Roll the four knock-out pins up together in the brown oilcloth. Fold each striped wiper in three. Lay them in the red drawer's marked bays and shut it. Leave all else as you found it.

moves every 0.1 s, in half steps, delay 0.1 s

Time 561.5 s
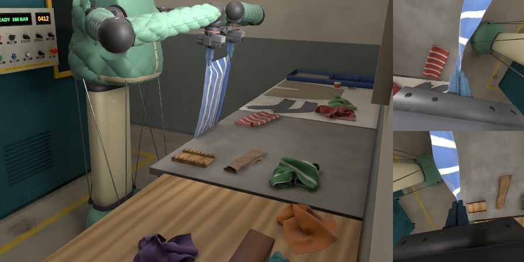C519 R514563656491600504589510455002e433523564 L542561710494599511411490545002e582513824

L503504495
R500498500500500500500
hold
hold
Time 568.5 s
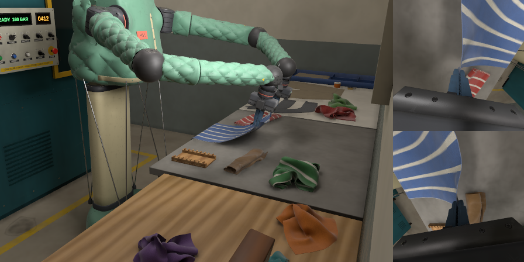C519 R566621626479597511587524456002e457549579 L593619680482597517413477544002e584541795

R520518490501500504500 L521520487504500505500
R520516490501500504500 L524518489502500506500
R520516490504500505500 L522518489502500506500
R522518489504500505500 L524520489502500506500
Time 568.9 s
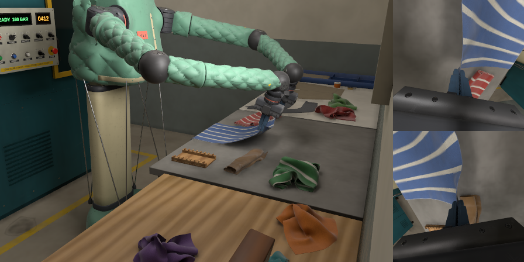C519 R570625624476596512586527457002e462551582 L598623677478596519414472543002e583544789

R522518489502500506500 L524520489503500503500
R524516489501500504500 L523518487503500503500
R524516489501500504500 L524518489
R522516489501500504500 L524518489501500504500e490512449
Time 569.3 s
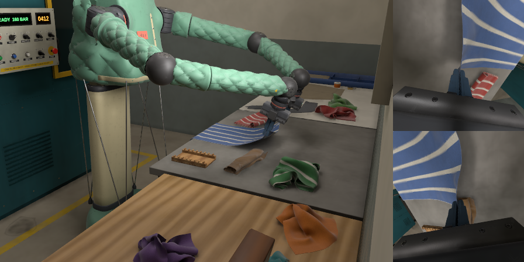C519 R576630621472595515585532457002e469554588 L605629674475595521415468543002e582547782

R522514489501500504500 L524516489501500504500e489514445
R517510493 L518510490
R511506495501500502500 L511508495501500502500
hold
